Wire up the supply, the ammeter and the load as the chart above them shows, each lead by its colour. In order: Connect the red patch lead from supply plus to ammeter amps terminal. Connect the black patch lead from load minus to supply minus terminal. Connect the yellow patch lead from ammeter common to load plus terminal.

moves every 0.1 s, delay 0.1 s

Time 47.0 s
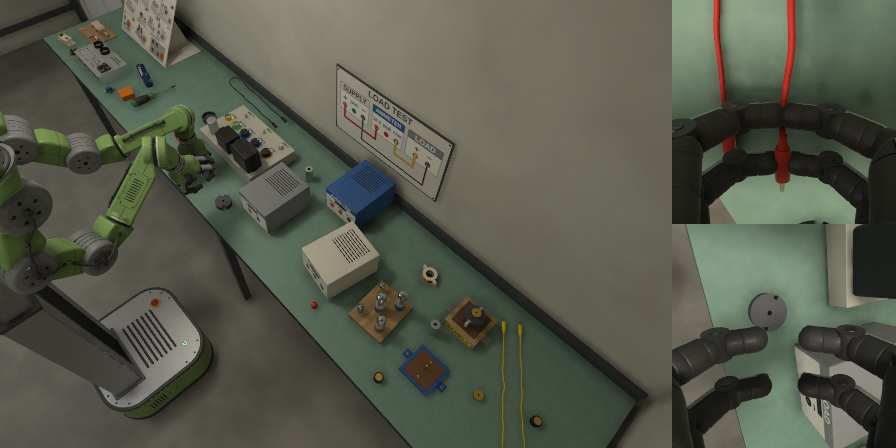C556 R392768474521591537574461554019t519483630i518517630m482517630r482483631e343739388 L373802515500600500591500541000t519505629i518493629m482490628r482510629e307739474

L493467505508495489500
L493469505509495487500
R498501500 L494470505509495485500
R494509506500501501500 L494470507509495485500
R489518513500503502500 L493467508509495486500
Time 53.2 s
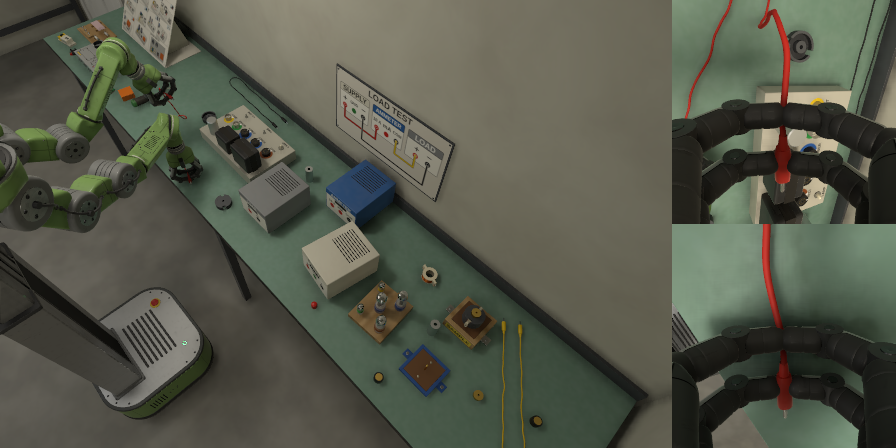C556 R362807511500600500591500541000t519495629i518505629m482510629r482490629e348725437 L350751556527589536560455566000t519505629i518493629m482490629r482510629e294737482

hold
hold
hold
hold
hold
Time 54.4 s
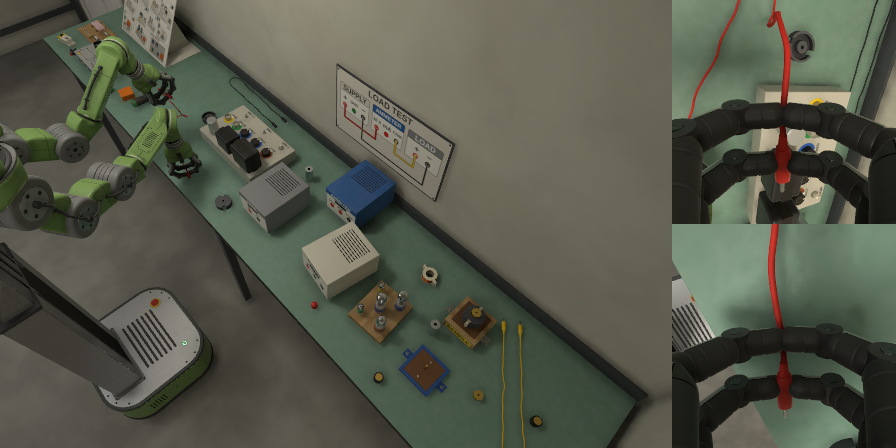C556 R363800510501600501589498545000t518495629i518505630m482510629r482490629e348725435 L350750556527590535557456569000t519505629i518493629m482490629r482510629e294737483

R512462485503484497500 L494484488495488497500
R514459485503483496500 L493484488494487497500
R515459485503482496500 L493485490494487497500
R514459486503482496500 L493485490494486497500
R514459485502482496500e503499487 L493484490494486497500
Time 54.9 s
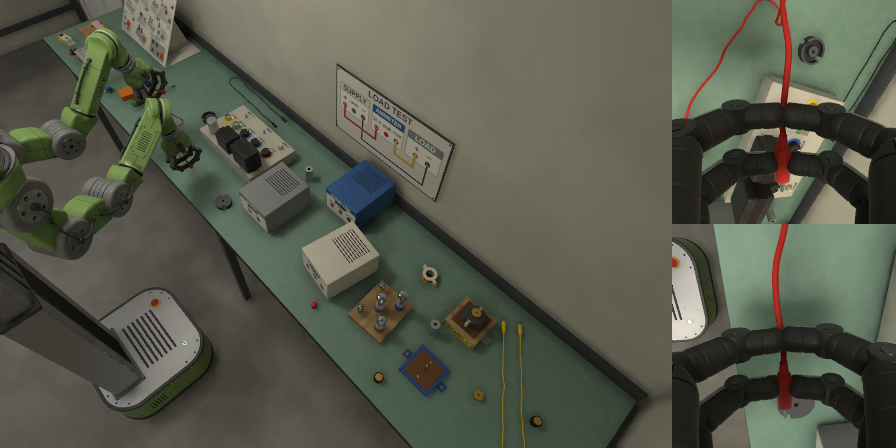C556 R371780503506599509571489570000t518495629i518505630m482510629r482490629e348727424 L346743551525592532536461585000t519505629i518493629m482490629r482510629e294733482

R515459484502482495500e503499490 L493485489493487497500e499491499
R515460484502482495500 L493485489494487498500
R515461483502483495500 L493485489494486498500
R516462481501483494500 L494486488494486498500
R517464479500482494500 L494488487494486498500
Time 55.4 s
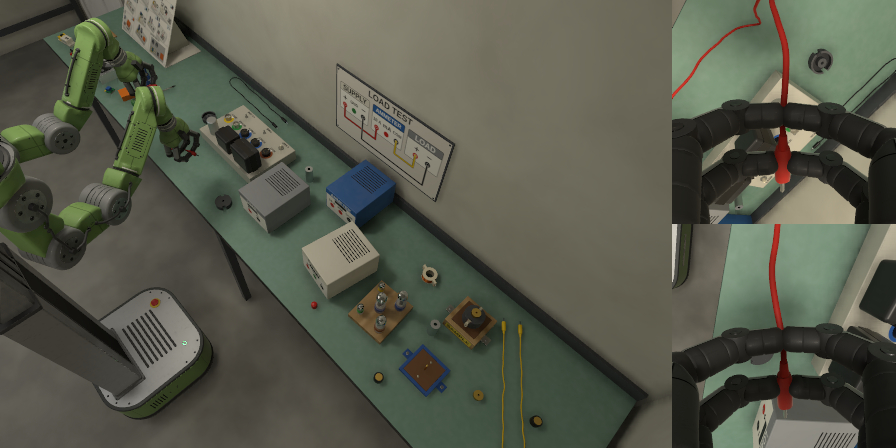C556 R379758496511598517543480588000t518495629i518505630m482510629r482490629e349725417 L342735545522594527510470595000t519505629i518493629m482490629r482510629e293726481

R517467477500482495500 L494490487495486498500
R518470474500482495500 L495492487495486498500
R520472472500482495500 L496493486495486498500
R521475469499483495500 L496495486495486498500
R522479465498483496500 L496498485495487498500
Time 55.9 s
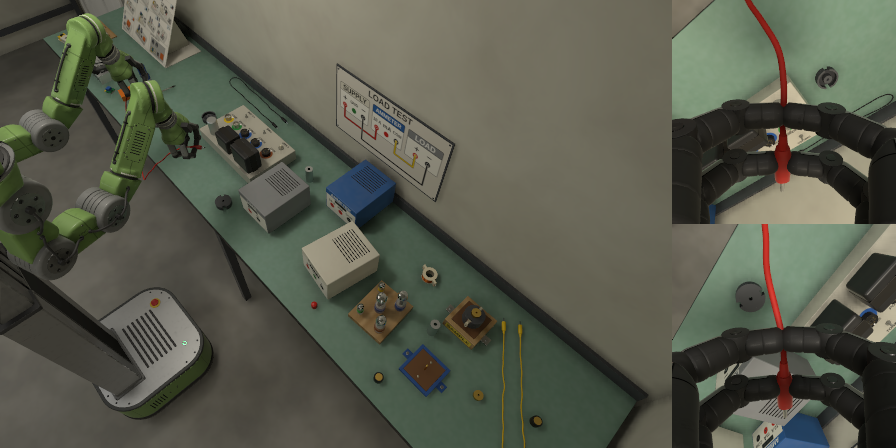C556 R389741483514596523509476597000t518495629i518505630m482510629r482490629e352722410 L340731538519595523484480597000t519505629i518493629m482490629r482510629e290718477

R523484461497482496500e504496491 L497501484496487498500e492489486
R524489458496482496500 L498504483496487499500
R524496455496483497500 L499508483496488499500e496503490
R522502454496483498500 L501512482497488498500
R516508457495483499500 L503516481497488498500
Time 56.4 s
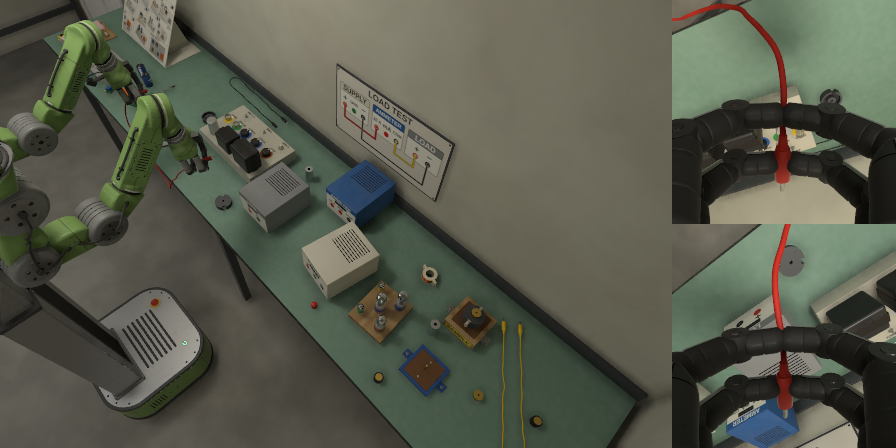C556 R402735461513597522475481595000t518495629i518505630m482510629r482490629e354720400 L339733530517596521460488591000t519505629i518493629m482490629r482510629e286715470

R507515463495483499500 L504520480497488498500
R493524474495483499500 L506526480497488498500
R481532485495484499500e481513484 L508531480498489498500
R471535498495487500500e479512485 L509532483499492498500e497511494
R465536507496490501500 L509530485499494498500
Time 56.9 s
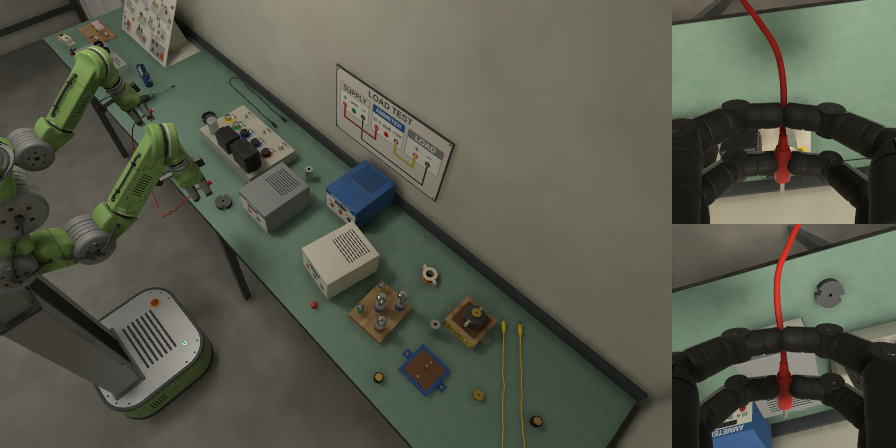C556 R400748446508598518447489584000t518495629i518505630m482510629r482490629e348724389 L343747520516597520441493580000t519505629i518493629m482490629r482510629e283723463

R462535513497492501500e484510488 L509528487500495498500
R463534515498493501500 L509526488500495498500
R464533515498493501500 L509525489500496498500
R466531513498494501500 L508524490500497498500
R471526511499495501500 L507520491500497498500
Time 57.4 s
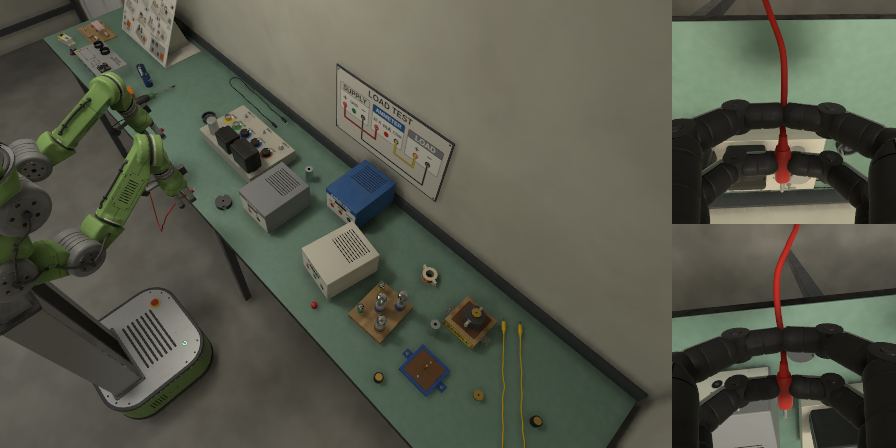C556 R380767453505599513435493576000t518495629i518505630m482510629r482490629e340730384 L348762513517596521434495575000t519505629i518493629m482490629r482510629e280730458

R477520509500496502500 L505515493500497498500
R486510505500497501500 L503508495
R495503501
hold
hold
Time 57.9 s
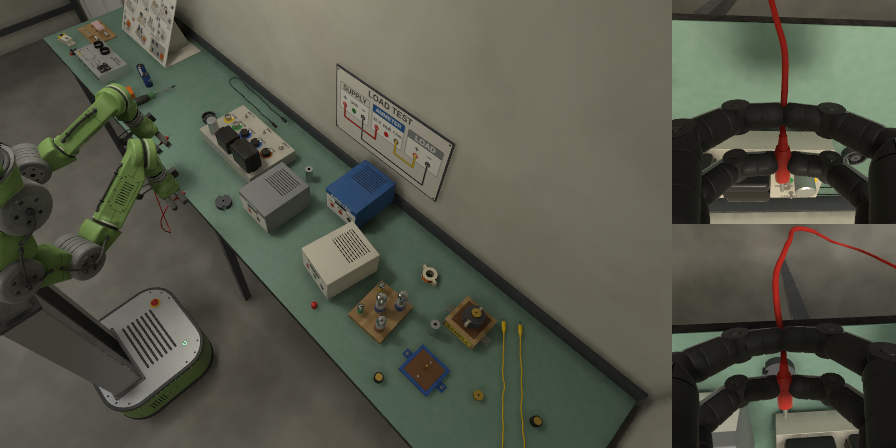C556 R372774457503599512431494572000t518495629i518505630m482510629r482490629e339734382 L350768511518596522431497572000t519505629i518493629m482490629r482510629e279733457

hold
hold
L498500500
R499500500 L498500501
hold
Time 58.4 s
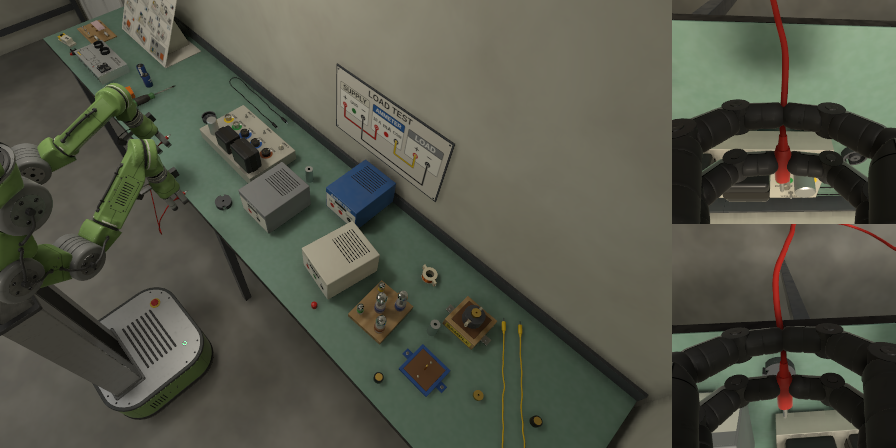C556 R372774457503599512431493572000t518495629i518505630m482510629r482490629e339734382 L350768511518596521431497572000t519505629i518493629m482490629r482510629e279733457

hold
R499499499
hold
hold
hold
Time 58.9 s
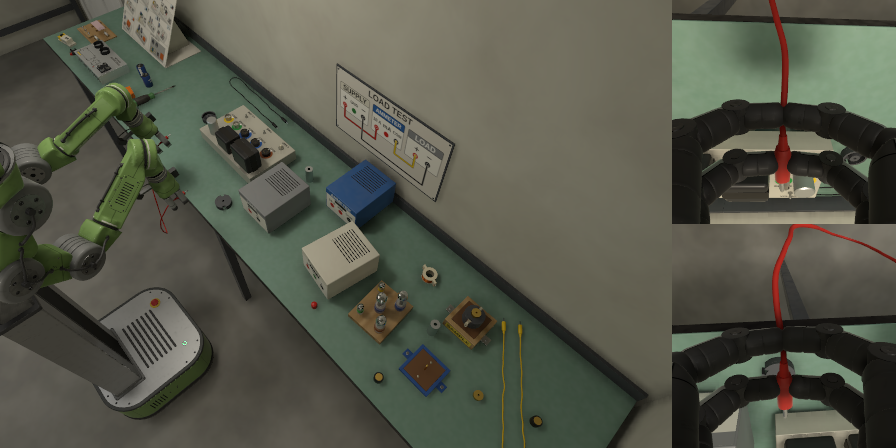C556 R372774457503599512431493572000t518495629i518505630m482510629r482490629e339734382 L350768512518596521431497572000t519505629i518493629m482490629r482510629e279733457

hold
hold
hold
hold
hold
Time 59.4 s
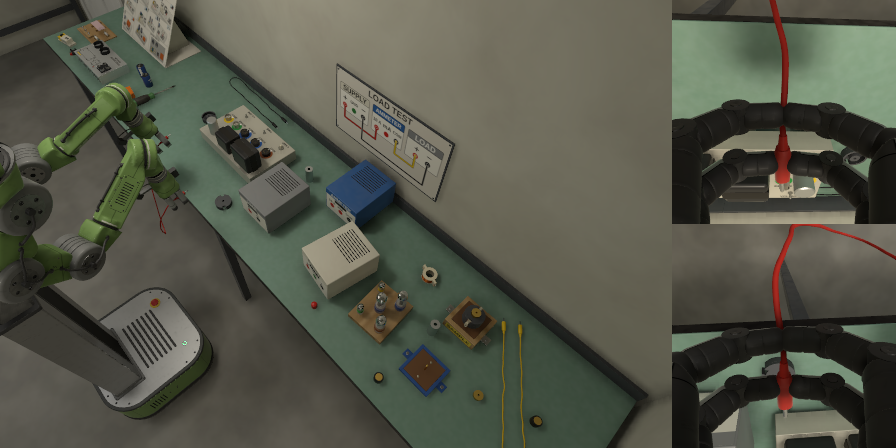C556 R372774457503599512431493572000t518495629i518505630m482510629r482490629e339734382 L350768512518596521431497572000t519505629i518493629m482490629r482510629e279733457

hold
hold
hold
hold
hold
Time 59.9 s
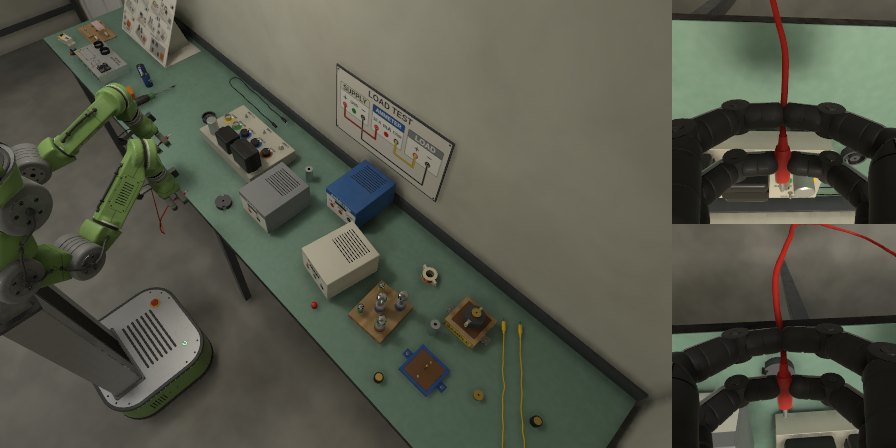C556 R372774457503599512431493572000t518495629i518505630m482510629r482490629e339734382 L350768512518596521431497572000t519505629i518493629m482490629r482510629e279733457

hold
hold
hold
hold
hold
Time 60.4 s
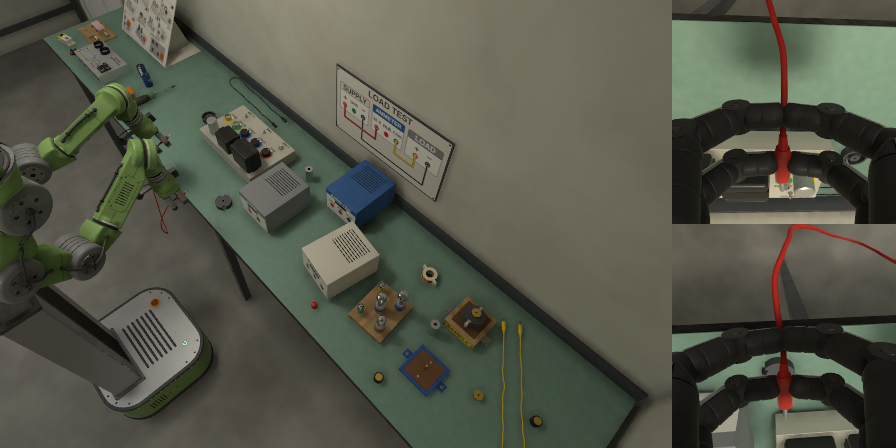C556 R372774457503599512431493572000t518495629i518505630m482510629r482490629e339734382 L350768512518596521431497572000t519504629i518494629m482490629r482510629e279733457

hold
hold
hold
hold
hold
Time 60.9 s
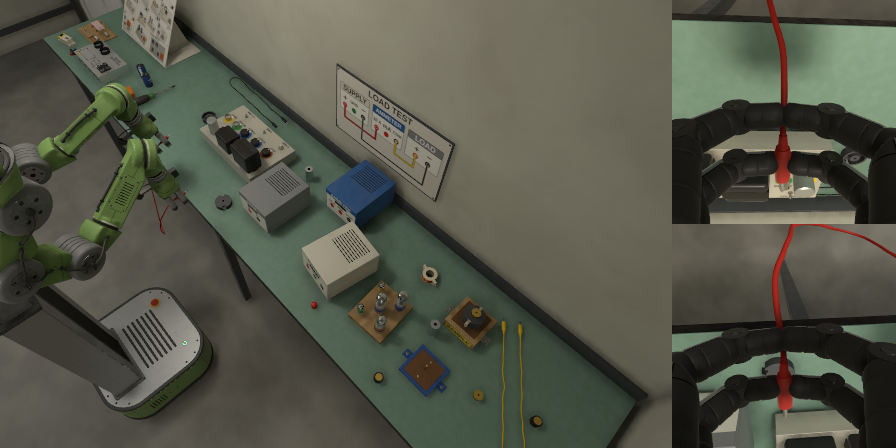C556 R372774457503599512431493572000t518495629i518505630m482510629r482490629e339734382 L350768512518596521431497572000t519504629i518494629m482490629r482510629e279733457

hold
hold
hold
hold
hold
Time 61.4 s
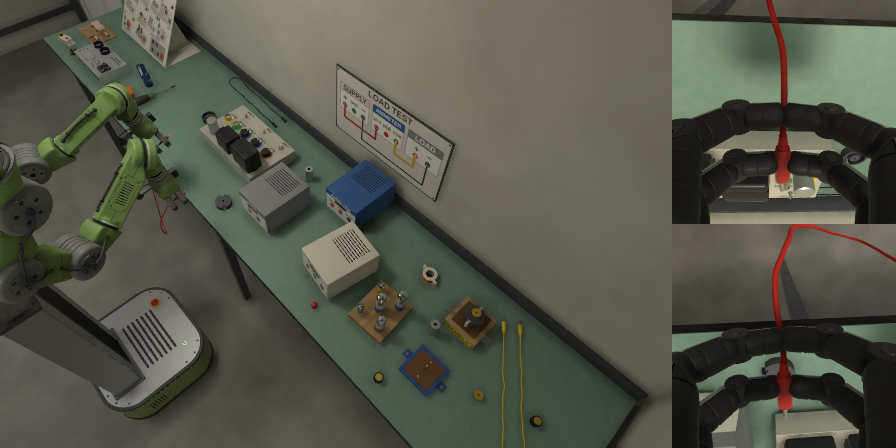C556 R372774457503599512431493572000t518495630i518505630m482510629r482490629e339734382 L350768512518596521431497572000t519504629i518494629m482490629r482510629e279733457

hold
hold
hold
hold
hold
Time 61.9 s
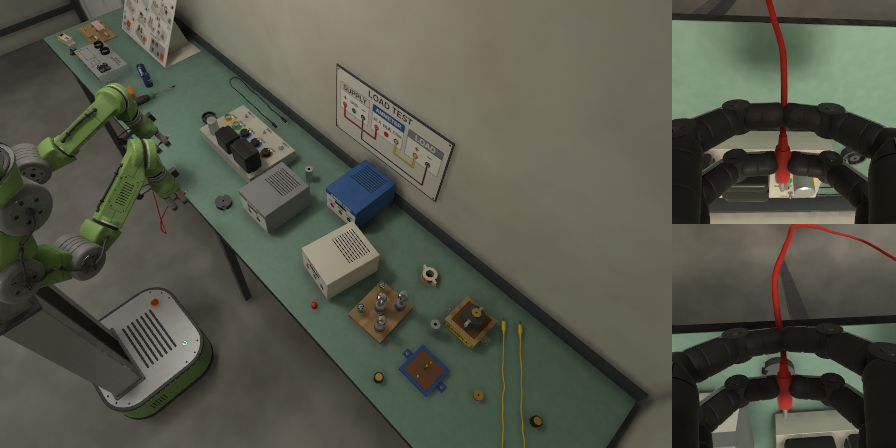C556 R372774457503599512431493572000t518495630i518505630m482510629r482490629e339734382 L350768512518596521431497572000t519504629i518494629m482490629r482510629e279733457

hold
hold
hold
hold
hold
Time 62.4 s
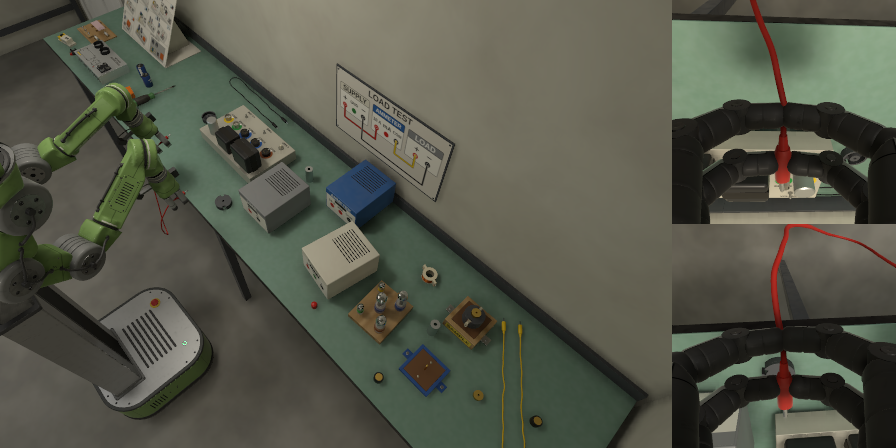C556 R372774457503599512431493572000t518495630i518505630m482510629r482490629e339734382 L350768512518596521431497572000t519504629i518494629m482490628r482510629e279733457

hold
hold
hold
hold
hold
hold
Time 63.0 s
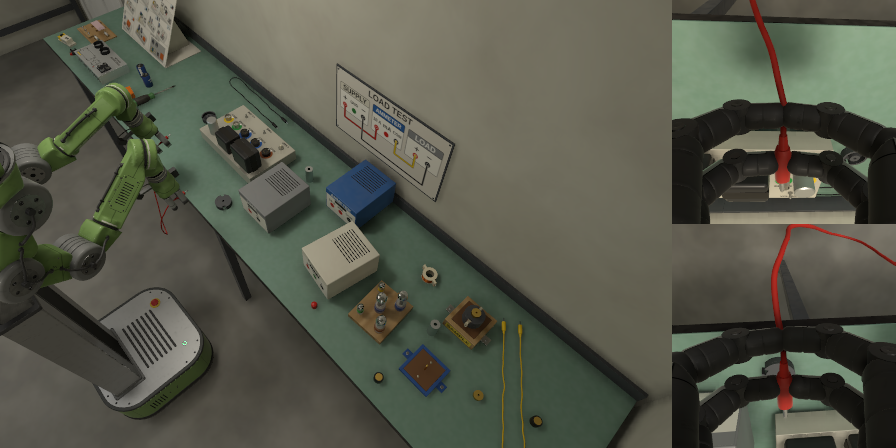C556 R372774457503599512431493572000t518495630i518505630m482510629r482490629e339734382 L350768512518596521431497572000t519504629i518494629m482490628r482510629e279733457

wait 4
B500499500
B501498500
B502496500
B502495500
B502494500
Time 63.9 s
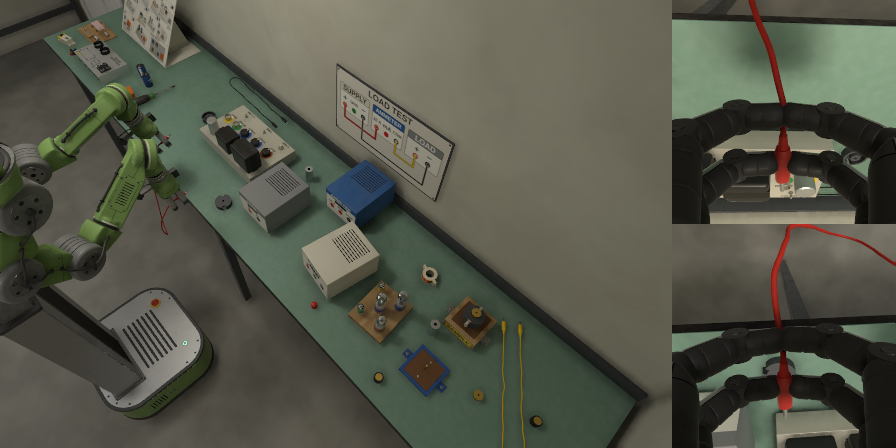C556 R373774457503599512431493572000t518495630i518505630m482510629r482490629e340734382 L351768511518596521431497572000t519504629i518494629m482490628r482510629e280733457

B503493500
B504492500
B504491500
B504491500
B504491500
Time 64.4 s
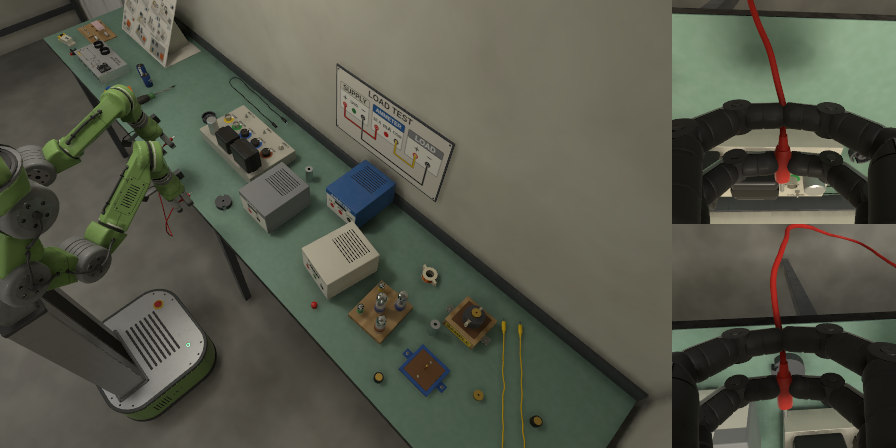C556 R377774455503599512431493572000t518495630i518505630m482510629r482490629e344734380 L355768509518596521431497572000t519504629i518494629m482490628r482510629e284733455

B503491500
B503491500
B503491500
B503492500
B503493500
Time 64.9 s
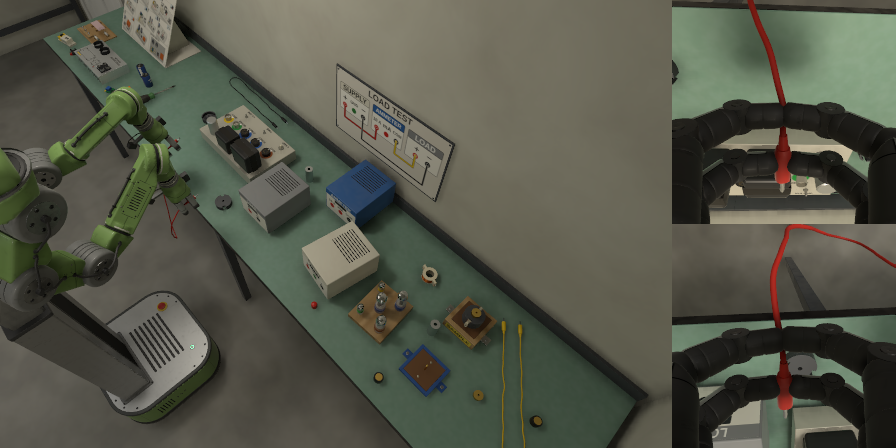C556 R382774452503599512431493572000t518495630i518505630m482510629r482490629e348734378 L360768507518596521431497572000t519504629i518494629m482490628r482510629e288733452

B503495500
B502496500
hold
B500499500
B500499500
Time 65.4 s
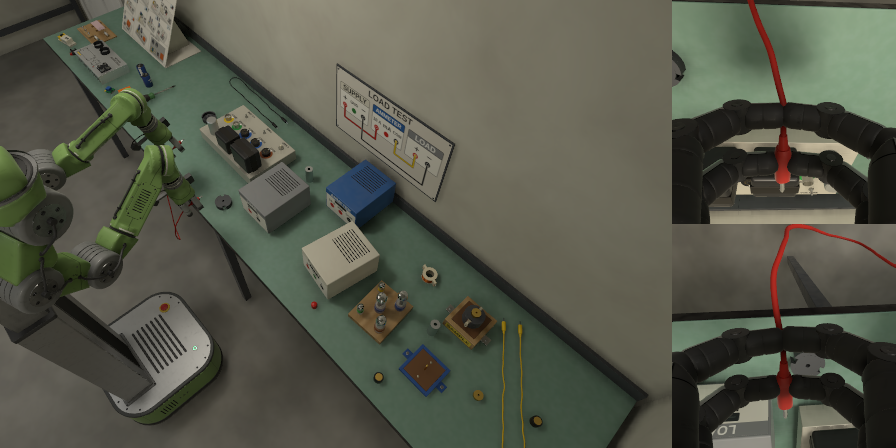C556 R385774451503599512431493572000t518495630i518505630m482510629r482490629e351734377 L363768506518596521431497572000t519504629i518494629m482490628r482510629e291733451

Ri500467467 B501498500
B502496500
B502495500
B502494500
B503493500
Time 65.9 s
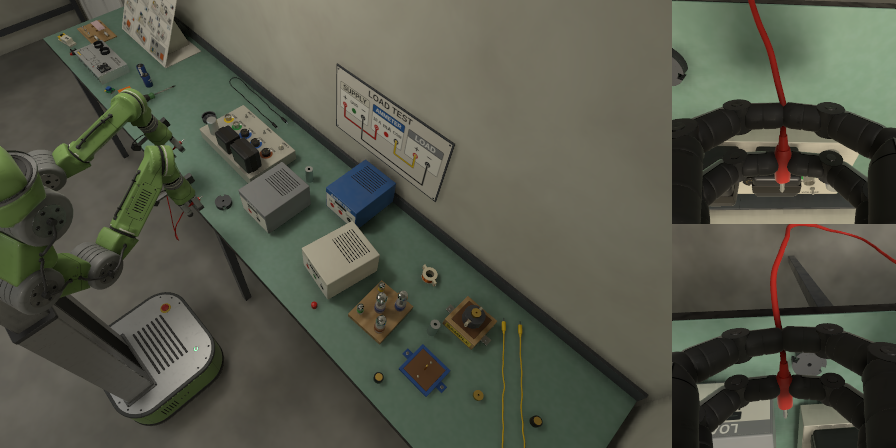C556 R386774451503599512431493572000t518495630i518505630m482510629r482490629e353734376 L364768505518596521431497572000t519504629i518494629m482490628r482510629e293733450

B504491500
B504491500
B504491500
B504491500
L499499499 B504491500
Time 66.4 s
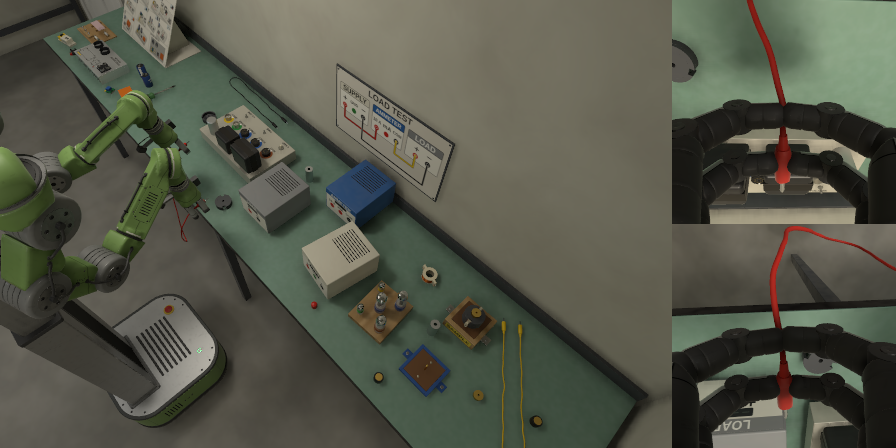C556 R390774449503599512431493572000t518495630i518505630m482510629r482490629e357734374 L368768503518596521431497572000t519504629i518494629m482490628r482510629e297733449

B503491500
B503491500
B503492500
B503494500
B502495500
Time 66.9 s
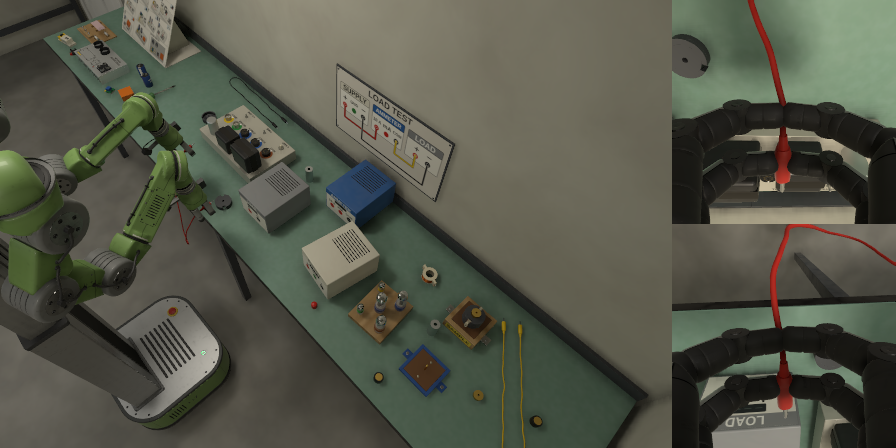C556 R395774446503599512431493572000t518495630i518505630m482510629r482490629e362734372 L373768501518596522431497572000t519504629i518494629m482490628r482510629e301733447

B502496500
hold
B500499500
hold
B501498500
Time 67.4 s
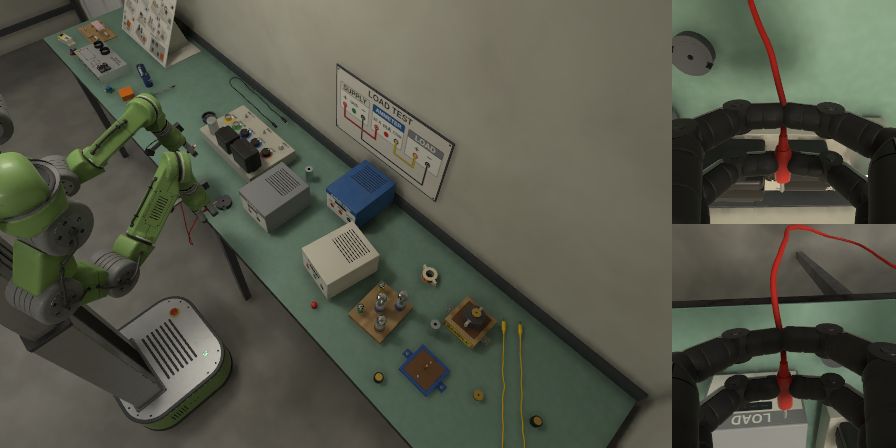C556 R397774446503599512431493572000t518495630i518505630m482510629r482490629e363734371 L375768500518596521431497572000t519504629i518494629m482490628r482510629e303733446

B502496500
B502494500
B503493500
B503493500
B504492500
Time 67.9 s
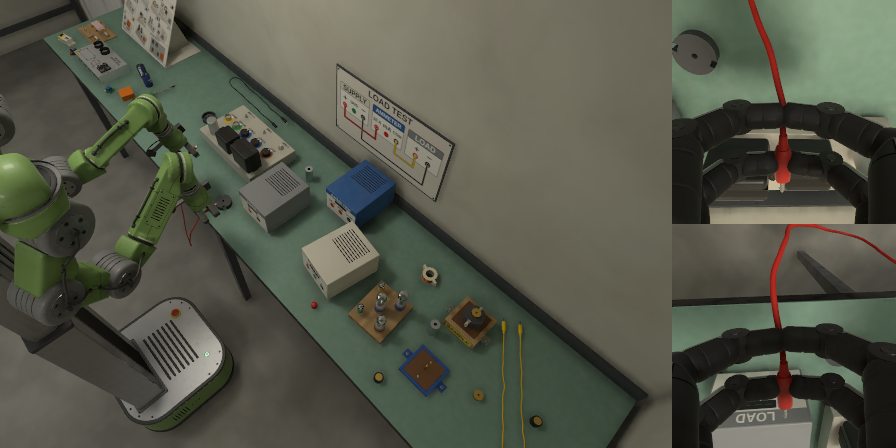C556 R399774445503599512431493572000t518495630i518505630m482510629r482490629e366734370 L377768499518596521431497572000t519504629i518494629m482490628r482510629e305733445

B504491500
B504490500
B503491500
B503491500
B504491500
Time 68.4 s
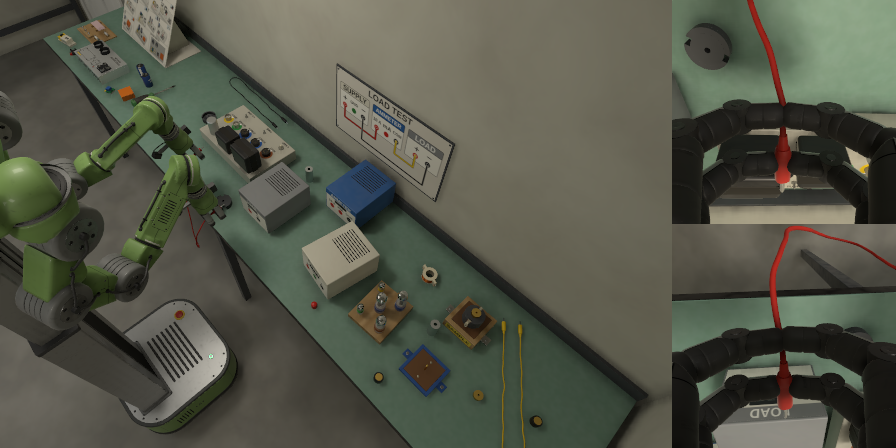C556 R404774443503599512431493572000t518495630i518505630m482510629r482490629e370734368 L382768497518596521431497572000t519504629i518494629m482490628r482510629e310733443

B504491500
B503493500
B502494500
B502495500
B502496500
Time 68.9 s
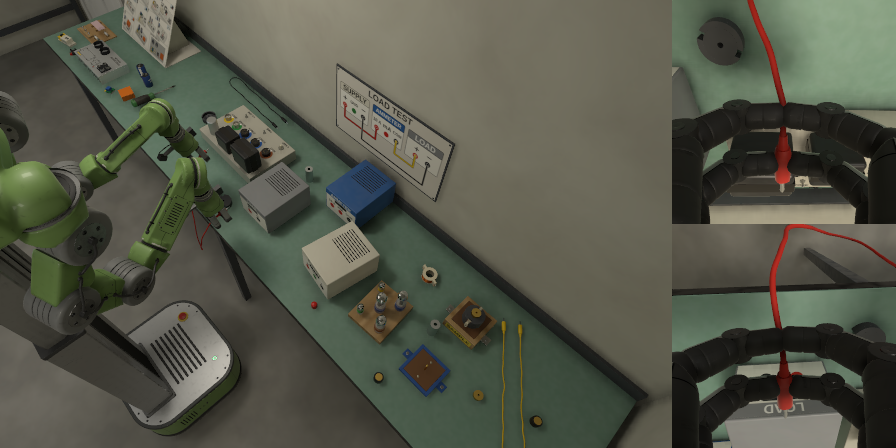C556 R408774441503599512431493572000t518495630i518505630m482510629r482490629e375734366 L386768495518596521431497572000t519504629i518494629m482490628r482510629e314733441

hold
hold
B500499500
B501497500
B502496500
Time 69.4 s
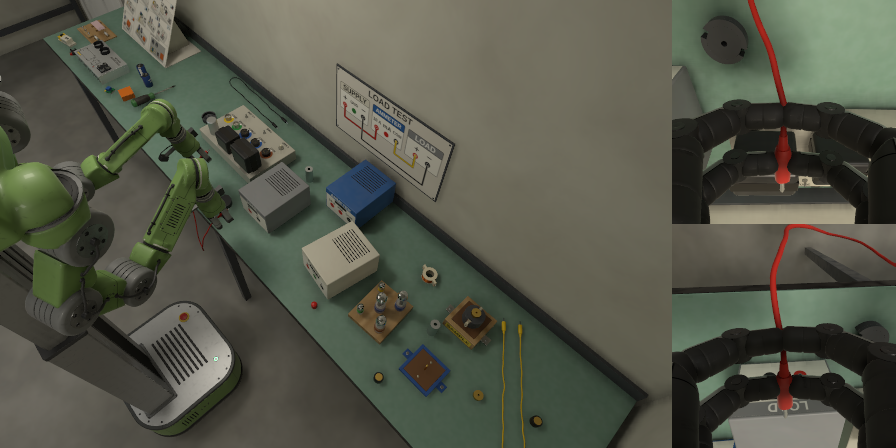C556 R409774440503599512431493572000t518495630i518505630m482510629r482490629e376734366 L387768495518596521431497572000t519504629i518494629m482490628r482510629e315733440

B502495500
B503493500
B503492500
B504491500
B504491500
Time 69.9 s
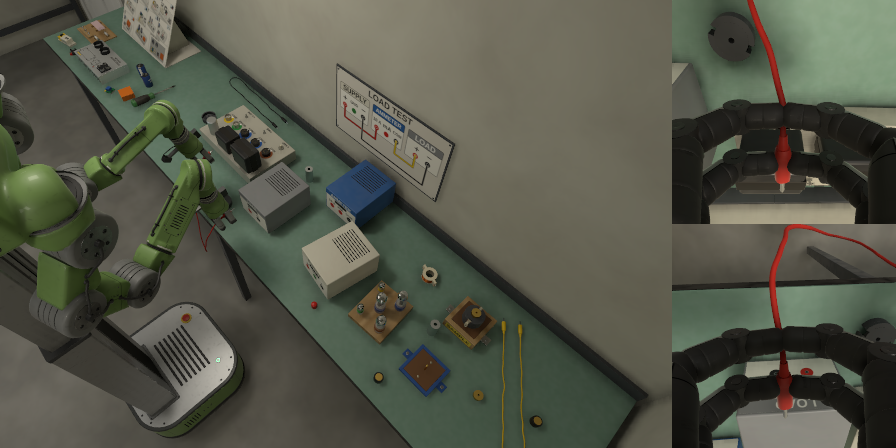C556 R412774439503599512431493572000t518495630i518505630m482510629r482490629e379734364 L390768493518596521431497572000t519504629i518494629m482490628r482510629e319733439

B504491500
B503491500
B503491500
B504491500
B504492500
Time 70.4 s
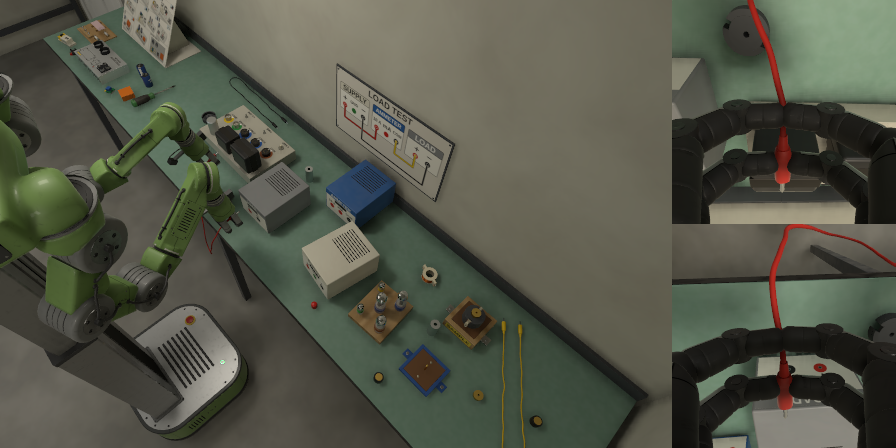C556 R417774436503599512431493572000t518495630i518505630m482510629r482490629e384734362 L395768491518596521431497572000t519504629i518494629m482490628r482510629e323733436

Rt501522480 B503493500
B502494500
B502495500
B502496500
hold
